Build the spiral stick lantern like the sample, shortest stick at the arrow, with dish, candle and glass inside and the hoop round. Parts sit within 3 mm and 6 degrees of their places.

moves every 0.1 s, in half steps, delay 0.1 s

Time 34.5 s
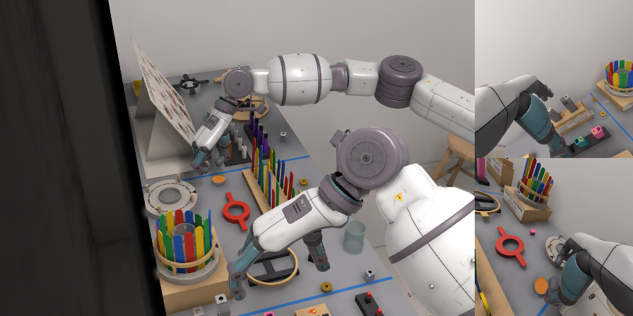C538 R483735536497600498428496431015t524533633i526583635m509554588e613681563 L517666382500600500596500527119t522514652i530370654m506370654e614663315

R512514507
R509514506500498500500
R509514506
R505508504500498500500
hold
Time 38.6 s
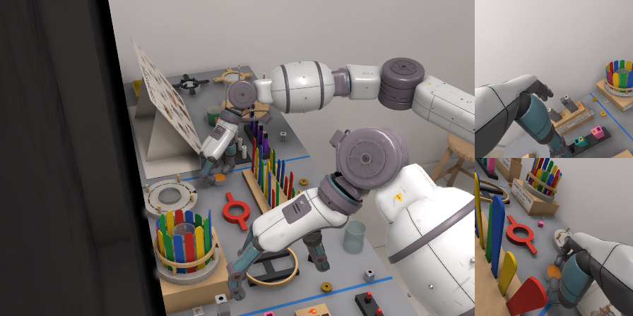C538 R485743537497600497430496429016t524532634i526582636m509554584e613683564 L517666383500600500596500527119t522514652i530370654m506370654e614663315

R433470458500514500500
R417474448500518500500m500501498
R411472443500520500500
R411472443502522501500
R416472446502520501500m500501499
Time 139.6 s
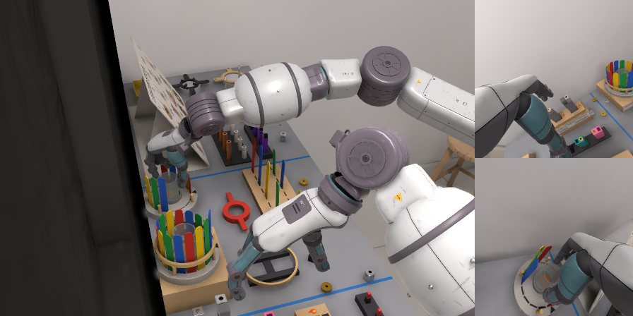C538 R454724517500600500413500549042t521515653i522601655m509554592e590658530 L517666382500600500596500527119t522514652i530370654m506370654e614663315

R500460500
R498474499
R500488500
hold
R499500502
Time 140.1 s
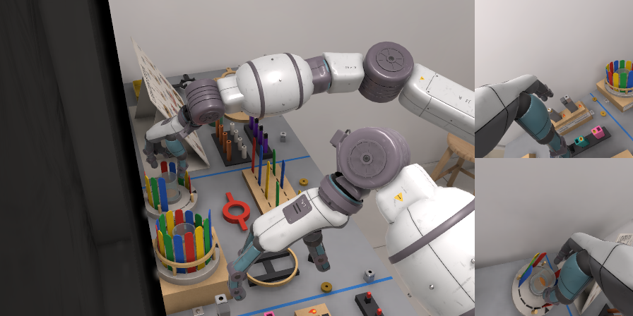C538 R454717516500600500413500549042t521515653i522601655m509555593e590656529 L517666382500600500596500527119t522514652i530370654m506370654e614663315

R501500503t500501500
R518496509496494500500t500505500i500496500
R541490521493488502500t500508500i500493500e542504568
R567482537488480504500t500510500i500490500
R586478544486476503500t500511500i501489500
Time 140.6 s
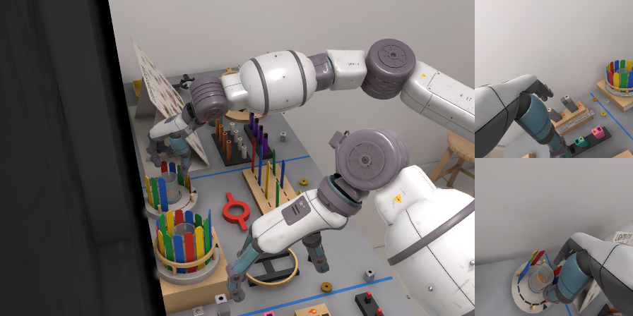C538 R459716519499600498411500545034t521521653i522596655m509555593e598656541 L517666382500600500596500527119t522514652i530370654m506370654e614663315

R596474551483472504500t500510500i501489500
R599474550481472503500t500510500i501489500
R599476550480472503500t500510500
R599478550482470502500t500503500i501494500
R600478552482470502500t500504500
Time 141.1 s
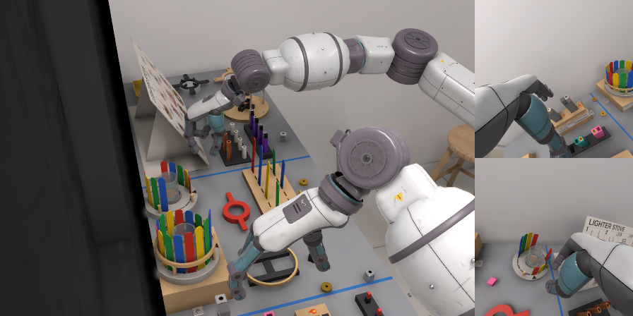C538 R483710530497599483403501523011t521536654i523580655m509555593e623665568 L517666382500600500596500527119t522514652i530370654m506370654e614663315

R600476552482470502500t501502499i501495499
R595478548482472502500t500501500i500499500
R588480543482474502500t500501500
R568494535487478501500t500501500
R546510525492484499500
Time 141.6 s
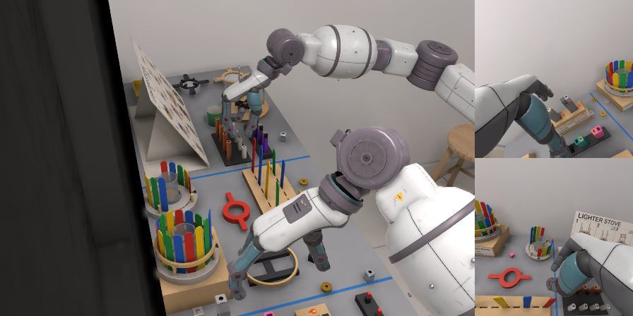C538 R506705542500595469400500499008t521538653i524577655m509555593e643681581 L517666382500600500596500527119t522514652i530370654m506370654e614663315

R523514511494492498500
hold
hold
hold
R500514504i500497499
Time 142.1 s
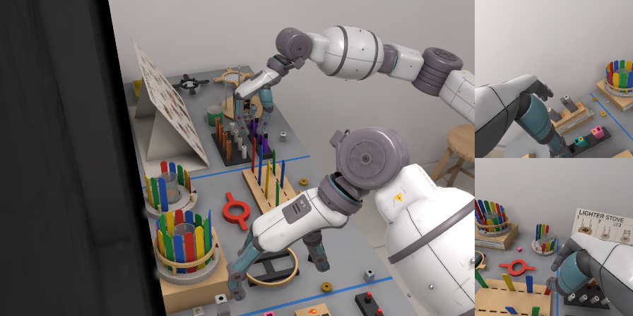C538 R511707544502594466400500494007t522539653i524577655m509555593e645684582 L517666382500600500596500527119t522514652i530370654m506370654e614663315

R499528508t500504500i501494500
R500540506
R501538503t500504500i501495500
R502530501t500504500i501494500
R500518500t499504500i500494500
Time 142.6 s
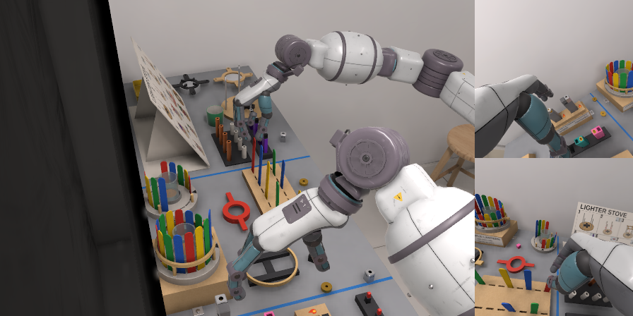C538 R511714545502594466400500494000t522543653i525571655m509555593e646686583 L517666382500600500596500527119t522514652i530370654m506370654e614663315

R500508500t499504500i500495500
R500500500t499504500
R500486500t500504500
R500470500t501502499i501495498
R500460500500502500500t501506498i501490497m500500497
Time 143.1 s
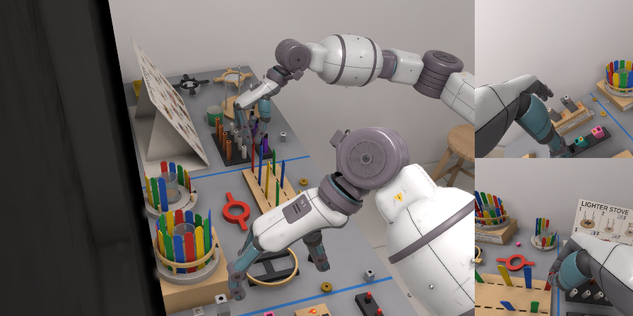C538 R511714545502594466400500494000t521547654i525567656m509555593e646686583 L517666382500600500596500527119t522514652i530370654m506370654e614663315

R500454500500504500500t501510496i502487495m500499496
R502442501500510500500t501511496i502488496
R502426501502516501500t501512496m500500496
R501406498502524501500m500500496
R497396492500528500500t502511497i502488496m500500496
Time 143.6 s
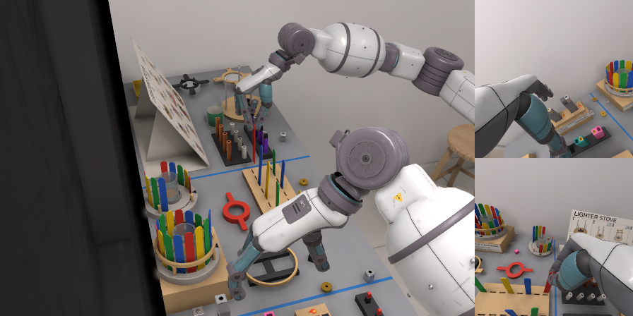C538 R511699545499594467400500503000t521548653i525564655m509554587e645682582 L517666382500600500596500527119t522514652i530370654m506370654e614663315

R485400483500534500500m500500496e475458486
R472416474501538498500e463454479
R457440462503538499500t502512496m500500496e459446473
R445460453502538501500
R439476448502540501500i502490496m500501497
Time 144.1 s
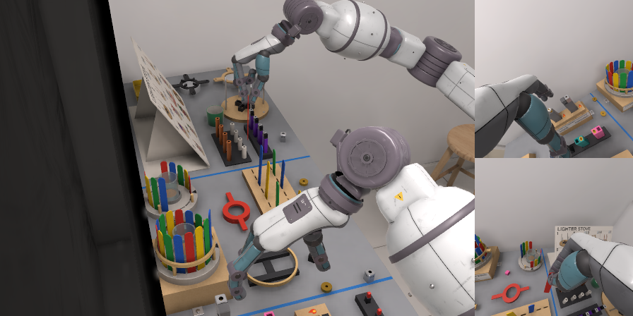C538 R504678539489594468406500533000t521547653i525563655m509554582e636670577 L517666382500600500596500527119t522514652i530370654m506370654e614663315

R436482445502540501500
R434486444502540501500
R434486444502540501500
R432488443502540501500
R433488441502540501500i501493498m500501499e431444424
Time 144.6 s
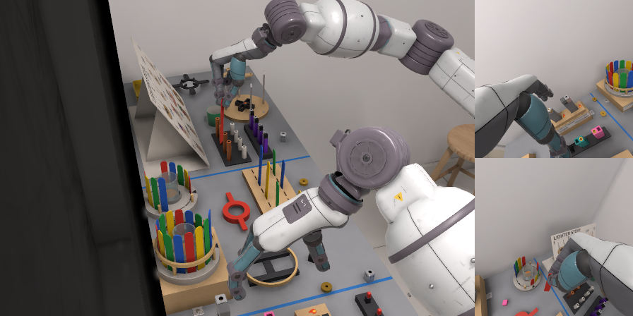C538 R487673526479594475423500563000t521545653i526561654m509555579e622653563 L517666382500600500596500527119t522514652i530370654m506370654e614663315

R433488441502540501500e430450417
R435488442502540501500
R435490442502538501500
R436494443502538501500
R441510449502540501500
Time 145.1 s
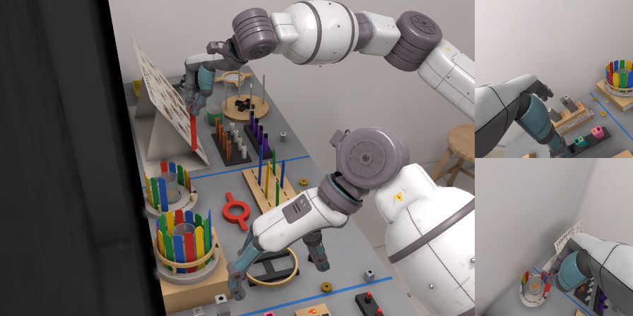C538 R470669512471594484449499586000t521546653i526562655m509556579e603641539 L517666382500600500596500527119t522514652i530370654m506370654e614663315

R447528454502540501500
R461560468502538501500
R475586477502536501500
R487604490502534501500
R495604496502528501500
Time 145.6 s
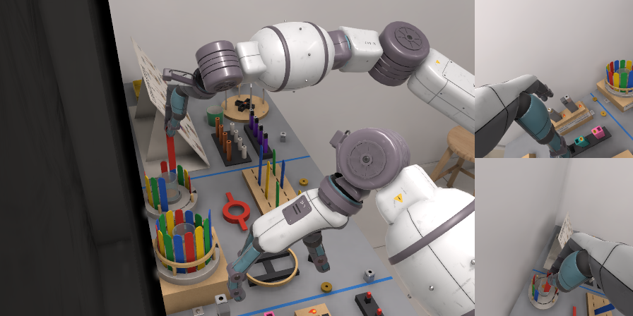C538 R460682503467594495480498598000t521546653i526562655m509556579e590643520 L517666382500600500596500527119t522514652i530370654m506370654e614663315

R499590497500520500500t503514496
R501572498501514498500
R500554500501508498500e487526495
R500544500e492524503
R500524500
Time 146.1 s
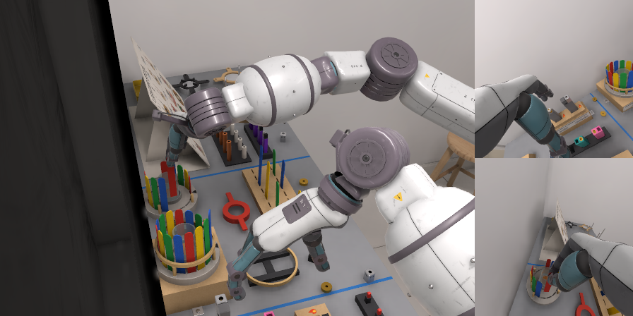C538 R459702503467594500494498600000t522547653i526563655m509556579e587650518 L517666382500600500596500527119t522514652i530370654m506370654e614663315

hold
R502500501
hold
hold
hold
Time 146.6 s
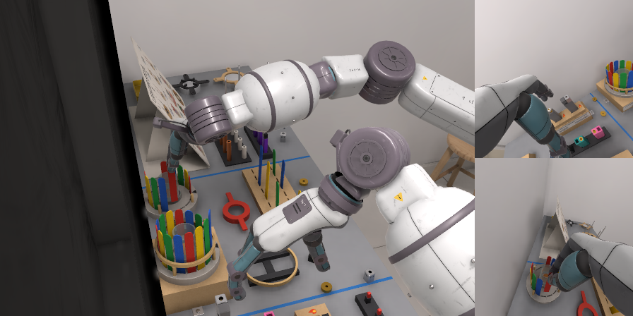C538 R460704503467594500494498600000t522547653i526563655m509556579e587650519 L517666382500600500596500527119t522514652i530370654m506370654e614663315

R494508498494500500500
R493518497490500498500
R494524500491500496500
R496524500
R497522501
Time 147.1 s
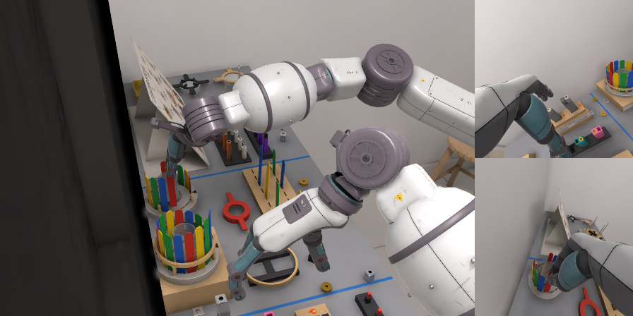C538 R458708503468595495494503600000t522547653i526563655m509556579e586653518 L517666382500600500596500527119t522514652i530370654m506370654e614663315

R499520502
R500518504
R500518506
R499512504
hold
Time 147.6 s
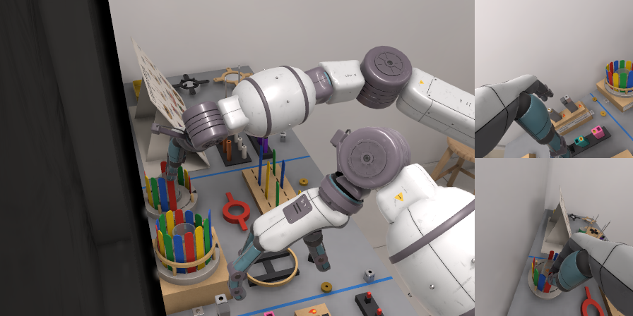C538 R458711504468594495494503600000t522547653i526563655m509556579e585654519 L518665382500600500596500527119t522514652i530370654m506370654e614663315

hold
hold
R498496499
R499482497
R499470497
